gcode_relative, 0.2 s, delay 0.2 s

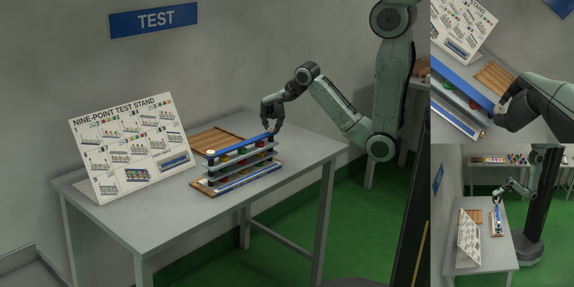R 447 -72 159, 0 1 -100, 91 -41 0, 12, tips 18 35 149, 22 77 150, 8 54 84, -13 51 75. Base. Camera 25 1521 863, 34 -84 -43, -93 -38 0

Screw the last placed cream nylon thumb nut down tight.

G91 G1 X0.0 Y0.0 Z0.0 A0.0 B0.0 C0.0 S18.6
M100 (thumb) -7.2 0.3 0.0
M100 (index) 6.4 0.1 0.1
